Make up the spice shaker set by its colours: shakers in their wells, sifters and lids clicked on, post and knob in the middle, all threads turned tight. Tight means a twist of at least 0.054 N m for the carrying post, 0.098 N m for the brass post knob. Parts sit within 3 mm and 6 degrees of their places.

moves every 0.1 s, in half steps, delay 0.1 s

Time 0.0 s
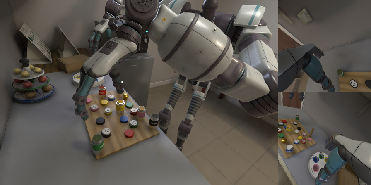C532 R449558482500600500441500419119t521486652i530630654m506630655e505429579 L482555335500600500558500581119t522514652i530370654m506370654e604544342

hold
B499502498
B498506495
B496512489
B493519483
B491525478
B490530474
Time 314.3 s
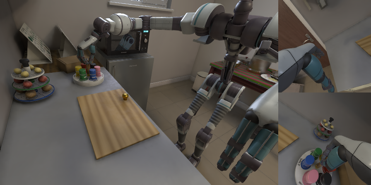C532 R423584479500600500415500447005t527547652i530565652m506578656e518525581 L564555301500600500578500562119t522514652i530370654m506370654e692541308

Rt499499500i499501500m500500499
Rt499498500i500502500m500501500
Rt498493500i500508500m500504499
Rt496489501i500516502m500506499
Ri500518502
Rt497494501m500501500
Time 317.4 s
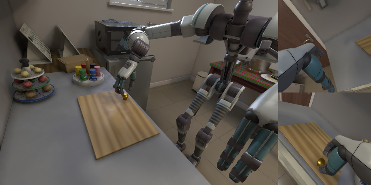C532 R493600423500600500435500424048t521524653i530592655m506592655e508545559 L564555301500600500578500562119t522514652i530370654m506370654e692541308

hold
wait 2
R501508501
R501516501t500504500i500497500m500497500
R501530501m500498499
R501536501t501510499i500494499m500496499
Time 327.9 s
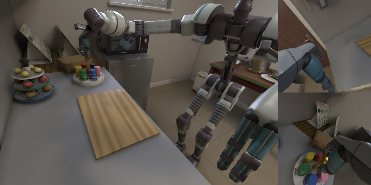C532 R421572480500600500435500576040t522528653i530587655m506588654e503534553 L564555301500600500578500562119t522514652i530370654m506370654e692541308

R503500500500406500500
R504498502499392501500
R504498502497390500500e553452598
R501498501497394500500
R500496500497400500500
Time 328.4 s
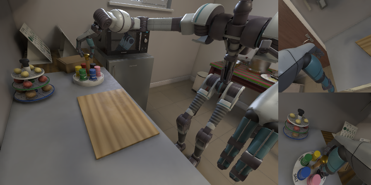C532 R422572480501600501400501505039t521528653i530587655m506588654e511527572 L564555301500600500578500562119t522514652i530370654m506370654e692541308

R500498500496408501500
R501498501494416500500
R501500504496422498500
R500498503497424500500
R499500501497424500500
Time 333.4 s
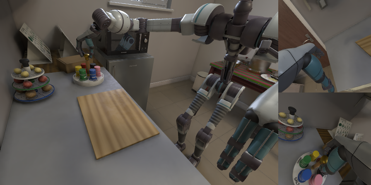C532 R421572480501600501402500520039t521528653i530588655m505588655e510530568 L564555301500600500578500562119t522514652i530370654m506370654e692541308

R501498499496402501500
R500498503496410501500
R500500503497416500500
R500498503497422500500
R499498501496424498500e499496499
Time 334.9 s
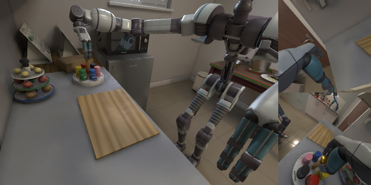C532 R422572481499600499555499417037t521529653i530587655m506586655e502532553 L564555301501600500578500562119t522514652i530370654m506370654e692541308

R503498503503532497500t499500500i500494500m500494500
R503498500501580499500t500499500i500497500m500494500e540494593
R503498503500606500500i500500499m500494500
R503498500499608501500t501505499i500497499m500498499
R503498500499600501500t501510498i500493498m500497497
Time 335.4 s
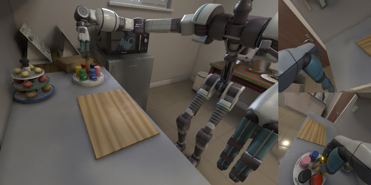C532 R422572480500600501511501401032t521529653i530583654m506580656e506531562 L564555301500600500578500562119t522514652i530370654m506370654e692541308

R501500499497590500500t501515497i500489498m500494497
R501498499496584501500t502516496
R501498499497580503500t502515497i499490498m501493498
R501498499497578503500
R500498500499578501500
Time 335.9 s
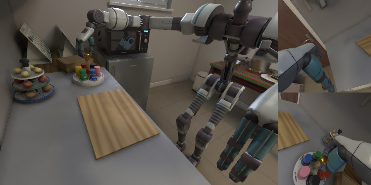C532 R422572480501600501439501421028t521532653i530581655m506580655e516524579 L564555301500600500578500562119t522514652i530370654m506370654e692541308

R501500499499578501500m500493497
R501500499501580501500
R501500499501584501500
R500500500501592501500
R500500500501600501500
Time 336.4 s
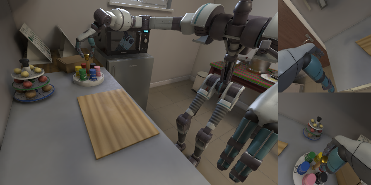C532 R421572480500600499402500479028t521532653i530581655m505580655e517524580 L564555301501600500578500562119t522514652i530370654m506370654e692541308

R499500499503606500500e452540419
R499500499503610500500
R500500497503612500500
R501500499504600499500t501509498i500493498m501496498e454534398
R501500499504562499500t500502500i500498500m500499500
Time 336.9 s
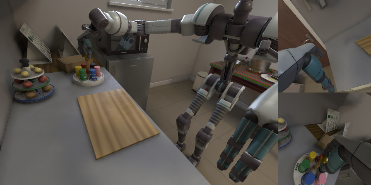C532 R421572480499600498424501566028t521532653i530581655m505580655e506534561 L564555301501600500578500562119t522514652i530370654m506370654e692541308

R501500499504524499500t500499500i500501500m500501500
hold
Rt501499500i500501500
Rm500501500
Rt500496500i500503500m500503500
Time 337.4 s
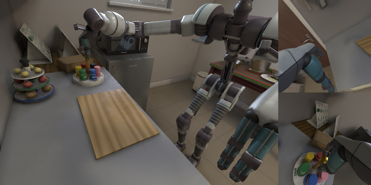C532 R421572480500600500437500578032t521530653i530584655m505582655e503536552 L564555301500600500578500562119t522514652i530370654m506370654e692541308

Rt500495500i500506499m500508499
Rt500497500m500506499
Rt500501500i500502500m500503500
R500500500500496500500i500499500m501499500
R500500500500492500500
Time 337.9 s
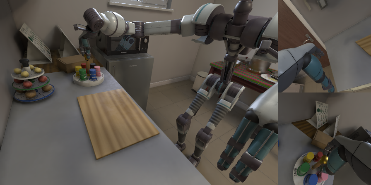C532 R421572480500600500437500578041t521527653i530589655m505589655e502536552 L564555301500600500578500562119t522514652i530370654m506370654e692541308

R501500499500462500500
R501500499500424500500
R503498503499398501500
R504496504497392500500
R504496502497392500500e550450592
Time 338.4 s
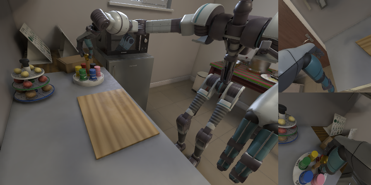C532 R421573479500600501410500543039t521528653i530588654m506588655e508533564 L564556300500600500578500562119t522514652i530370654m506370654e692541308

R503498500497396500500
R500500500496404501500
R500498503494412500500
R500496503496418498500
R498498504497422500500
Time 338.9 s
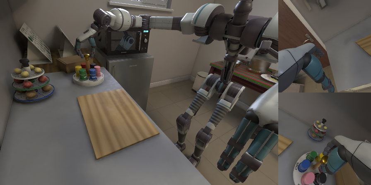C532 R422572480500600501412501453039t521528653i530588654m506588655e517524580 L564555301500600500578500562119t522514652i530370654m506370654e692541308

R499500501497424500500
R499500501497424500500
R499498501499422499500
R499500501499418499500e468522454
R499500501499414499500
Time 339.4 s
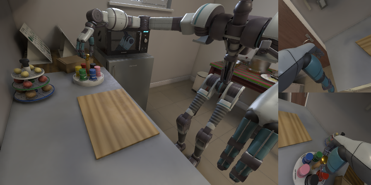C532 R422572480499600501461500408039t521528653i530588654m506588655e516526578 L564555301500600500578500562119t522514652i530370654m506370654e692541308

R499500501499406499500
R500502500500398497500
R499500499501392499500
R500500497501400499500t500502500i500498500m500498500
R500498497503434497500t500505500i500495500m500495500
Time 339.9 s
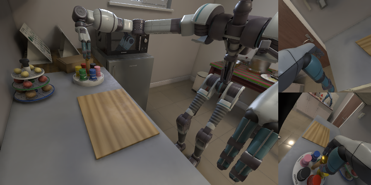C532 R422572481499600499544499410039t521528653i530588654m506588655e504533558 L564555301501600500578500562119t522514652i530370654m506370654e692541308

R501498499503482497500m500495500e487490471
R501498501504542499500t500499500i500495500m500495500
R503498503503586500500t500500499i500495500m500495500
R504500502500606500500i500500501m500495500
R503496500497606500500t500502500i500499500m500499500
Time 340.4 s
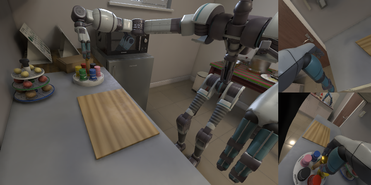C532 R422572480500600502526502403032t521529653i530582655m506581655e504532556 L564555301500600500578500562119t522514652i530370654m506370654e692541308

R500498500496598501500t501507499i500496498m500498498e554462600
R499498499497590503500t501513498i500492498m500496498
R500498500497584503500t501516496i500490497m500494497
R500498500497580503500t501514497m500494498
R500498500497578503500t501514497m500493498
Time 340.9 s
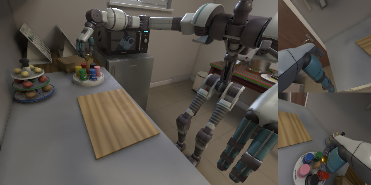C532 R422573480501600501448501414028t521532653i530580654m506581655e515525578 L564555301500600500578500562119t522514652i530370654m506370654e692541308

R500498500499578501500
R499498499499578501500
R499498499500578500500
R500498500501584501500
R500498500501594501500
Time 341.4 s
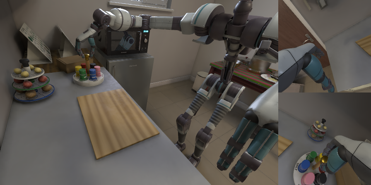C532 R422573480501600499406501466028t521532653i531581654m506581655e517524581 L564555301500600500578500562119t522514652i530370654m506370654e692541308

R500500500501602501500
R500500500503606500500
R500500500503610500500
R500500500503612500500e447542391
R501498499504590499500t500507499i499495499m500496499
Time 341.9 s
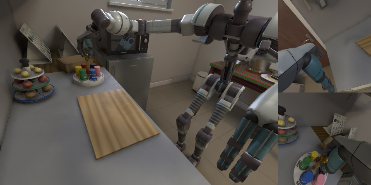C532 R421573480500600498415501552028t522533653i531581654m506581655e508533565 L564555301501600500578500562119t522514652i530370654m506370654e692541308

R501498499504550499500t500501500i500501500m500500501
Rt500499500m500501500
hold
R503500500501498499500t500499500i500501500m500501499
Rt500499500
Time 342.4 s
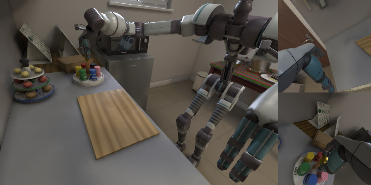C532 R421572480500600500435500576032t522531653i531583655m505583655e503537553 L564555301500600500578500562119t522514652i530370654m506370654e692541308

Rt500496500i500503500m500504500
Rt500497500m500504500
Rt500499500i500503500
Rm500502500
R500500500500496500500i499501500
R500500500500486500500
